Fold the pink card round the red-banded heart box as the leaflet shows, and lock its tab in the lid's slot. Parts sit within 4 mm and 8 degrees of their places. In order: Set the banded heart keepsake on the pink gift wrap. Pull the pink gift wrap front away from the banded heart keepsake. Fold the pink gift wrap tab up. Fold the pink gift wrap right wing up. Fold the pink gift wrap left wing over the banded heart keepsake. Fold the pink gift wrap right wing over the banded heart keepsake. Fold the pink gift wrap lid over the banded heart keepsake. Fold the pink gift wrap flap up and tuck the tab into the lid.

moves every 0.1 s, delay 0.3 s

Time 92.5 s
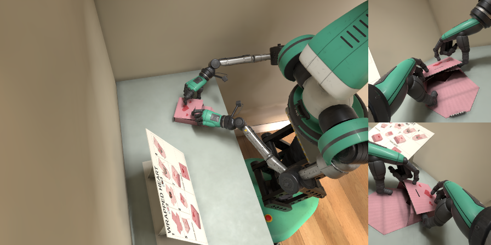C556 R507809488476589462430457443041t515508617i515585617m506544574r490540566l479539559e616770534 L515812467448578536580558490040t515491615i515416617m506456575r490460566l479461559e607789375

R485478504506506483500t499500500 L500504499
R483485496505510480500
R483491492505513478500
R484495491504514478500 L501505499m499500501
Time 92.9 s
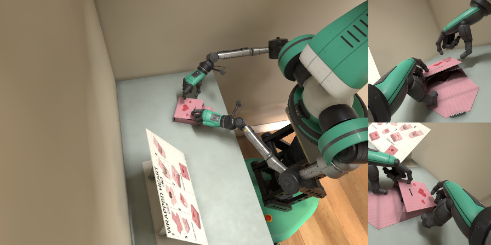C556 R504803493487594467423470444041t515508617i515585617m506544574r490540566l479539559e609761541 L515812467448578536580558490041t515492615i515415618m507456574r490460566l479461559e607789375

R484498491504515479500
R484500491504515479500
R483504491504514480500
R482508490504511483500
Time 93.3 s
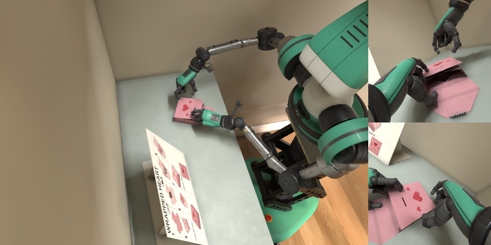C556 R499801490511596474408499460041t515508617i515585617m506544574r490540566l479539559e594753542 L515812467448578536580559490041t515492616i515415618m506456574r490460566l479461559e607789375

R484513492503507490500
R489516495
R495517498
R500515499
